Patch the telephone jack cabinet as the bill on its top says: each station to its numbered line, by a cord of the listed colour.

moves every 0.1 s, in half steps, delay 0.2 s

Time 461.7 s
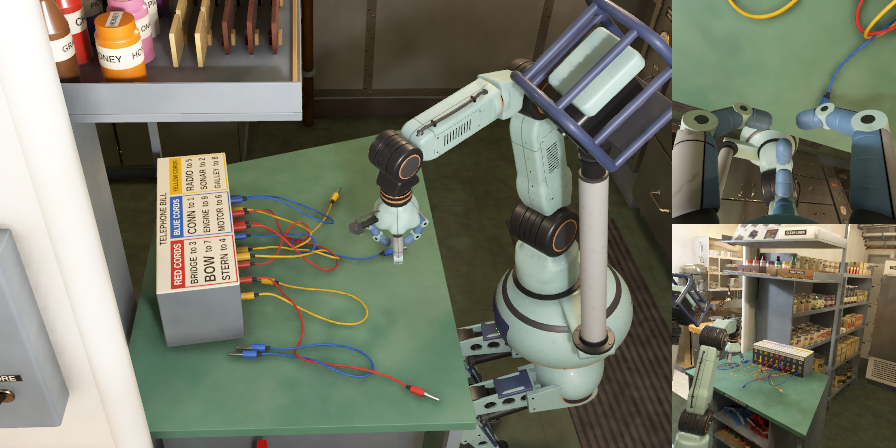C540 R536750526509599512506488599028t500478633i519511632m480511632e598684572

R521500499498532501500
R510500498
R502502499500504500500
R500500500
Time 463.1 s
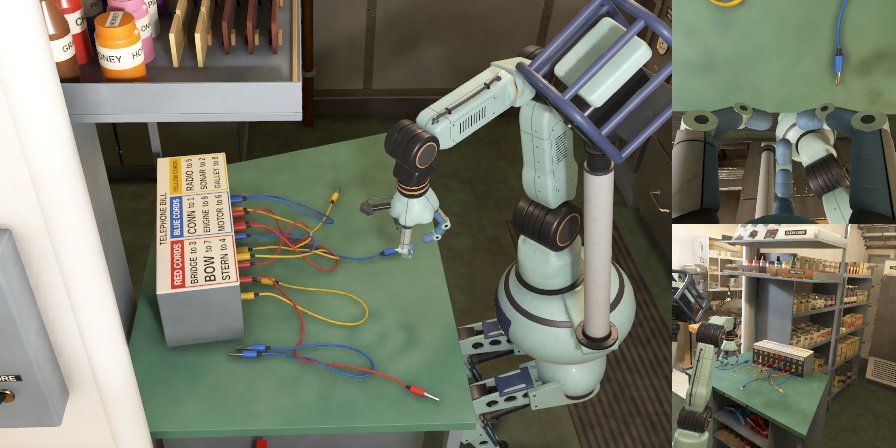C540 R543744525511599508539488592028t500478633i519511632m480511632e604678575

R500450500e506456494
R500460500e504458494
R500464500e504458494
R500464500e502458495
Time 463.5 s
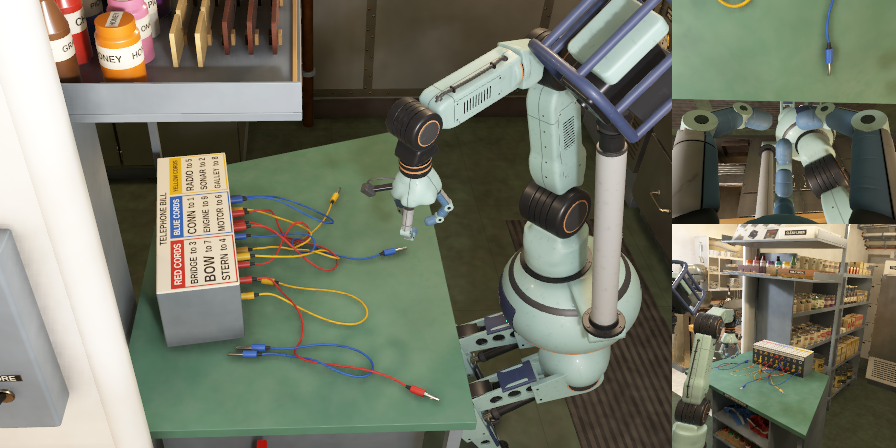C540 R543733525511599508539488591028t500478633i519511632m480511632e606668574

R498460501e502458495
R497460499e502458495
R497462499e502460495
R500462500e501460497
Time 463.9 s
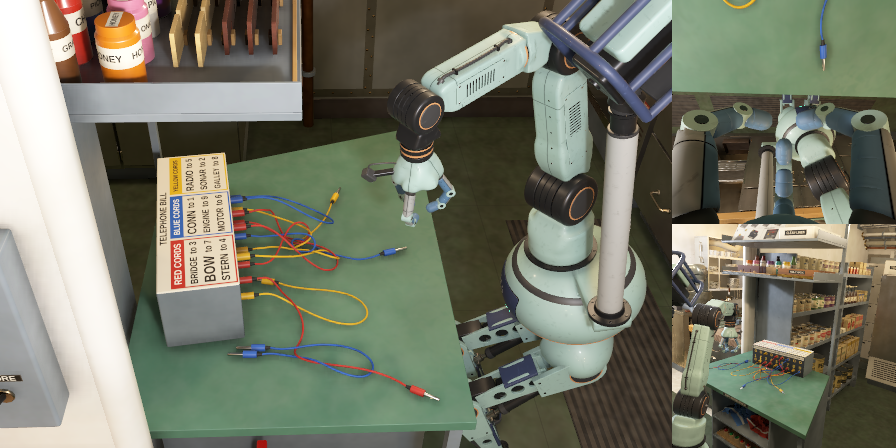C540 R543724525511599508539488591028t500478633i519511632m480511632e606659572

R500460500e501460497
R500460500e501460497
R498460501e501462497
R498460501e499462498
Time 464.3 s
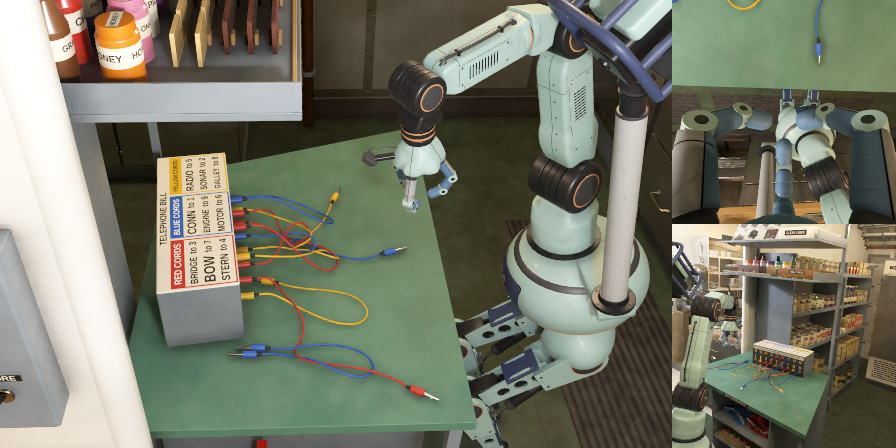C540 R543716525511599508539488591028t500478633i519511632m480511632e607650572

R500460500e499460498
R500460500e499460498
R500460500e499460498
R500460500e499460498
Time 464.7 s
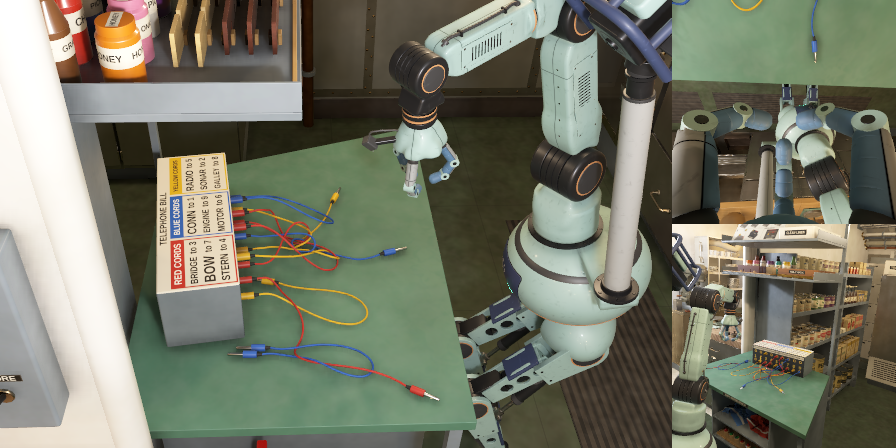C540 R543707525511599508539488592028t500478633i519511632m480511632e607642571

R500460500e499458498
R498464501e499456498
R498470501e499454498
R500480500e499466498
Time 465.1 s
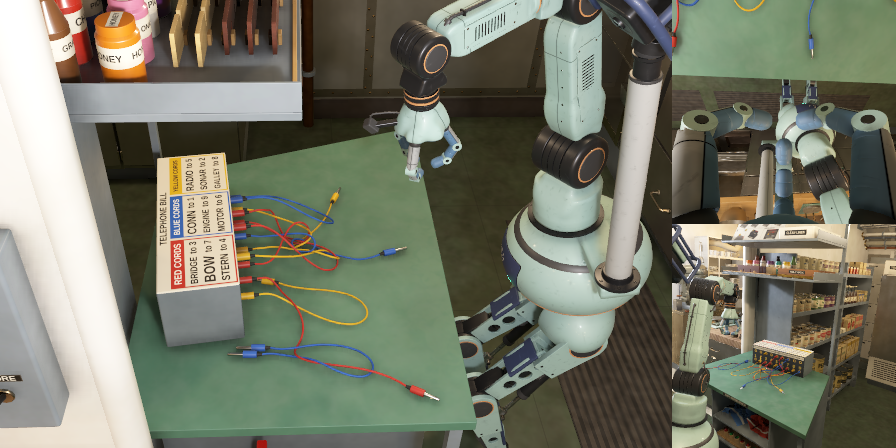C540 R543698525511599508539488592028t500478633i519511632m480511632e607633571

Re499484498
hold
hold
hold
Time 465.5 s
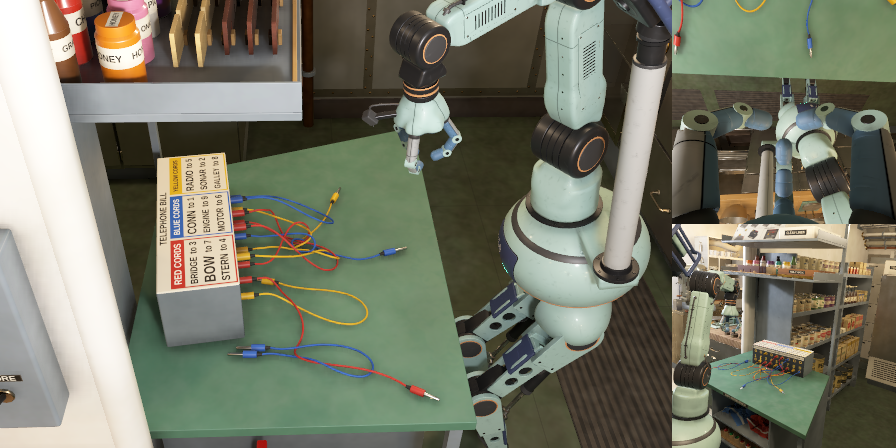C540 R543695525511599508539488591028t500478633i519511632m480511632e607625571

hold
R497512503500502500500
R497528510500504500500
R493552517500506500500
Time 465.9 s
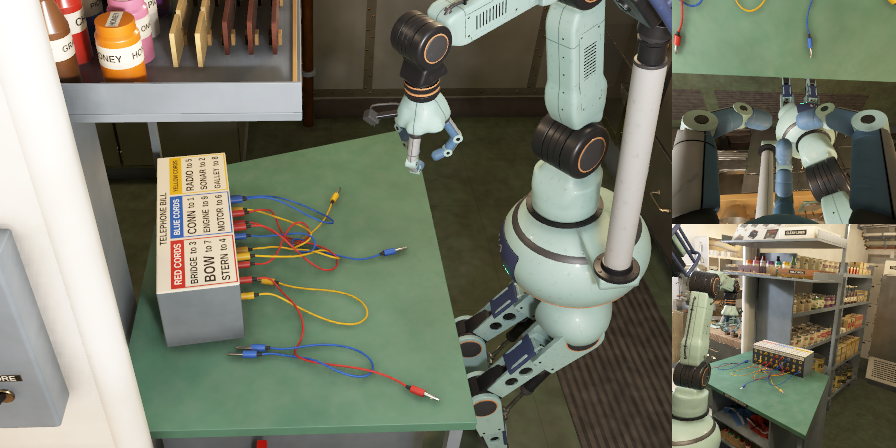C540 R543695525511599508539488591028t500478633i519511632m480511632e607626571

R487572524500508500500
R485586529500510500500
R486594531500510500500
R486592531500510500500
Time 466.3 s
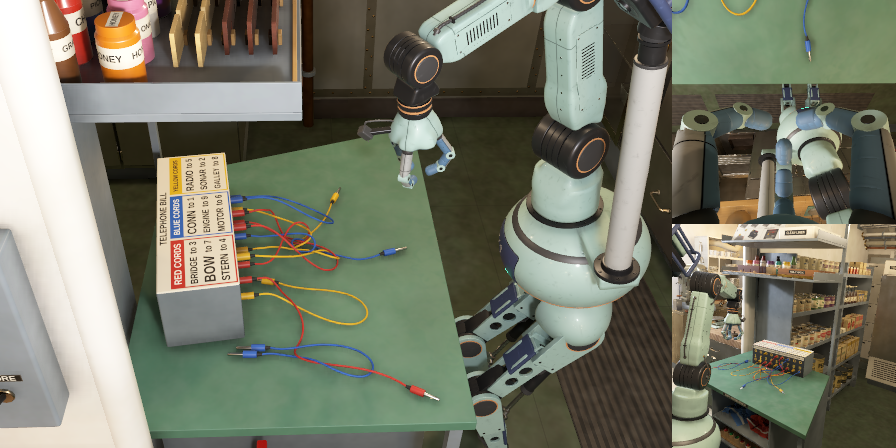C540 R541708530512599507543488589028t500478633i519511632m480511632e606626570

R486594531501512502500
R485594529501512502500
R486594531501512502500
R486594531501510502500
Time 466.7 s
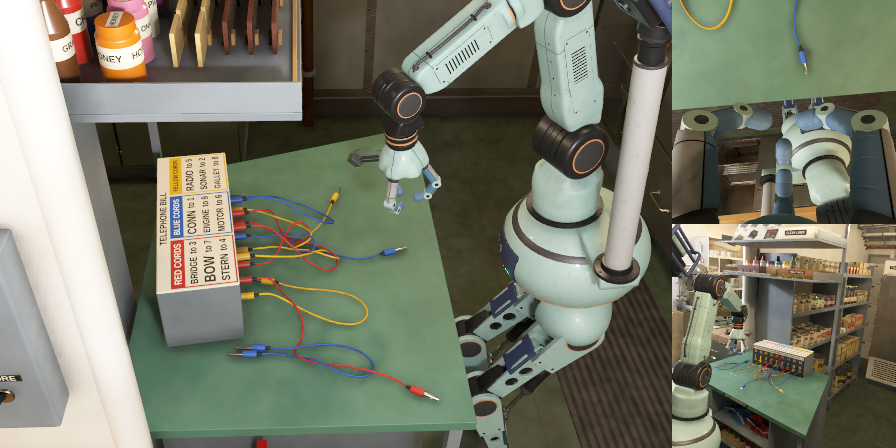C540 R537730536513599507551488585028t500478633i519511632m480511632e600628568

R486592531500510500500
R485590529500510500500
R486580526501510502500
R492556518501508502500
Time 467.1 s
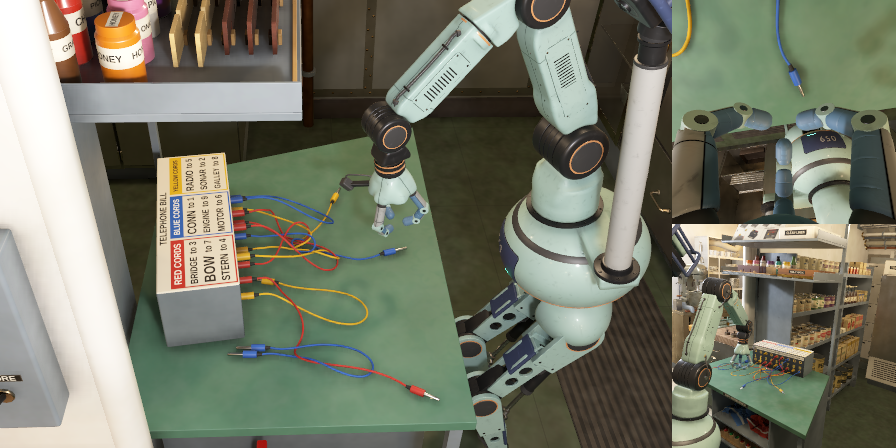C540 R534751543514599506558487581028t500478633i519511632m480511632e589632565

R496536512
R498518505
hold
hold
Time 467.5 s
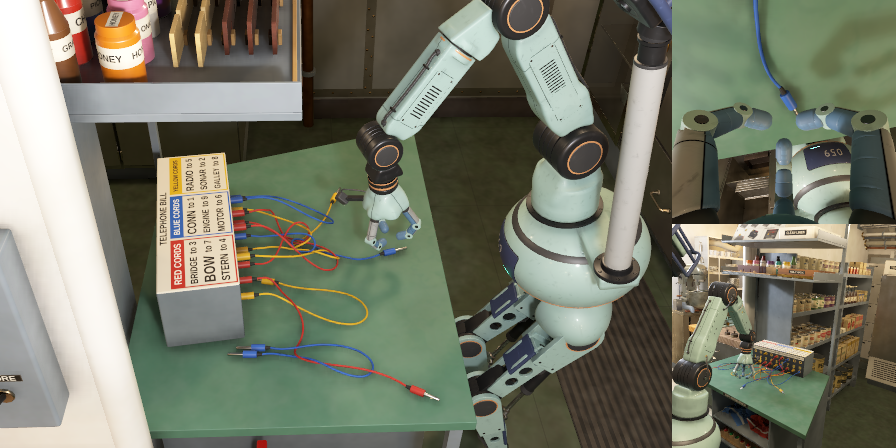C540 R532762547514599505561487578028t500478633i519511632m480511632e580636564

hold
R500510500500502500500
R498524501
R496538501500502500500
R496546501499502503500
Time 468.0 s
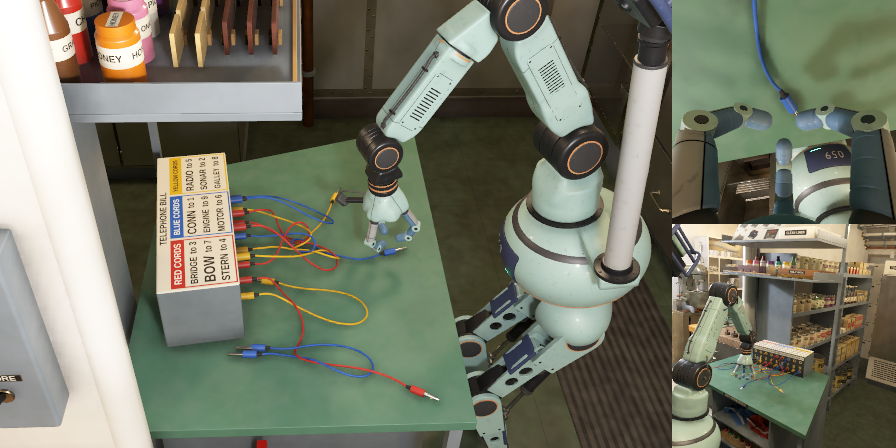C540 R532764547513599505562488577028t500478633i519511632m480511632e579637564

R498544501
R500534500
R500520500500500500500
R500510500
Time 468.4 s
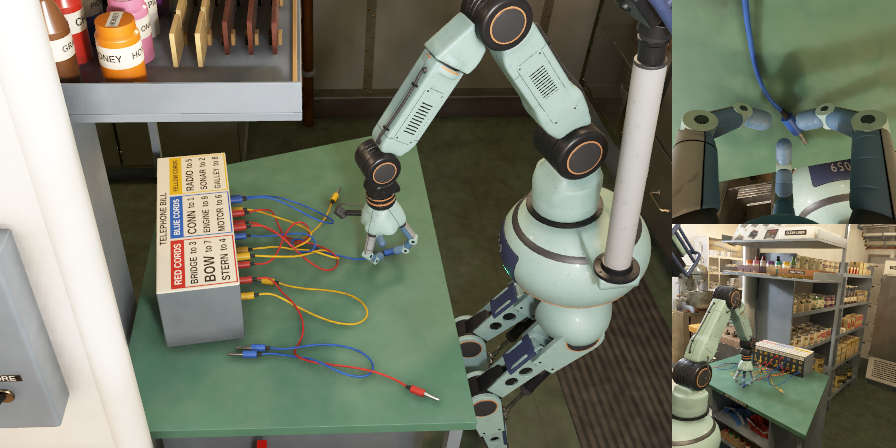C540 R531773547513599505563488577028t500478633i519511632m480511632e573641562

hold
hold
R500502500t500505500i496498500m504498500
hold
R500502500t500504500i496498500m504498500
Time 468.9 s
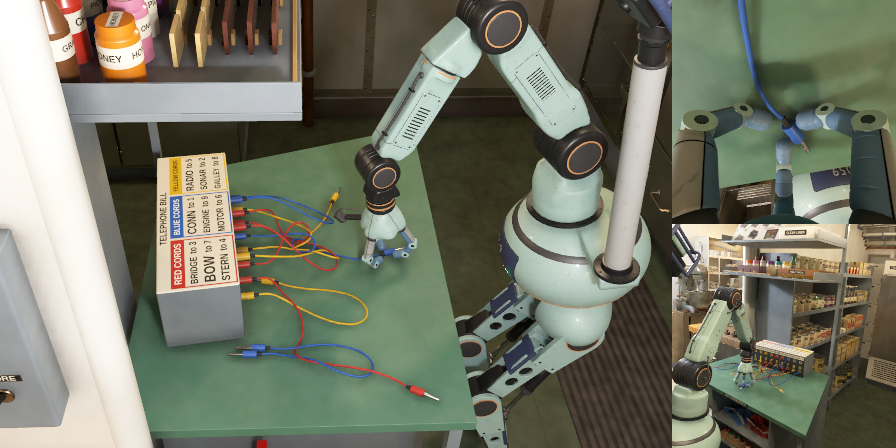C540 R531775547513599505563488577028t500479632i519511632m481511632e571642562

Rt500503500i496498500m504497500
Rt500503501i501500500m502499500
Rt500503501i501500500m499500500
Rt500503501m499501500
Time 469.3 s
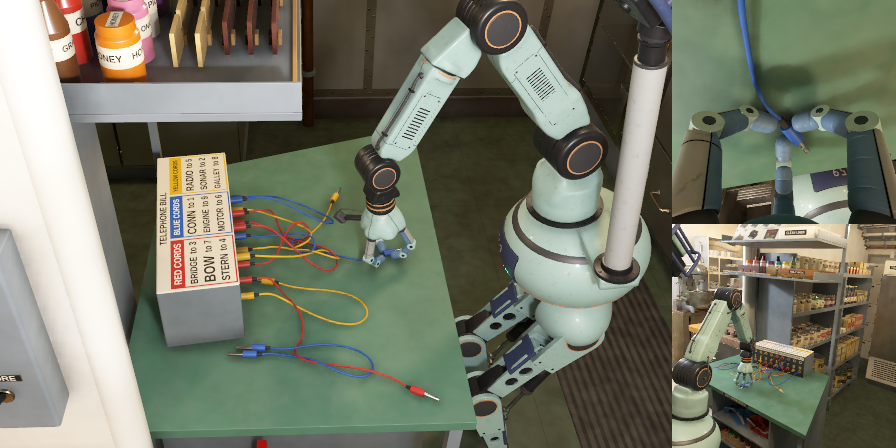C540 R531775547513599505563488577018t500484632i515509633m485509633e571643562

Rt500504500
Rt500504500
Rt500502500
Rt500503498i493496496m507496496
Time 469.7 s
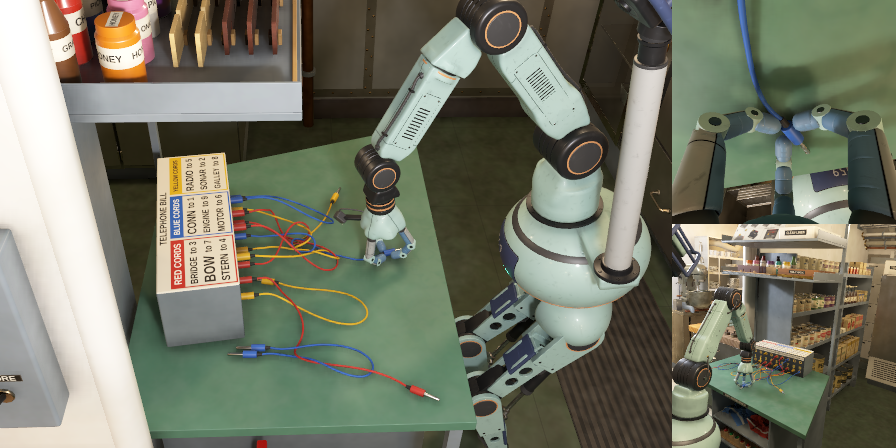C540 R531776547513599505563488577017t500489633i516509633m484509633e571642562

Rt500507494i486492491m513493491
R500498500t500511491i482490486m517490487
R499486503500498500500t500511492m515493489
R498468505500492500500
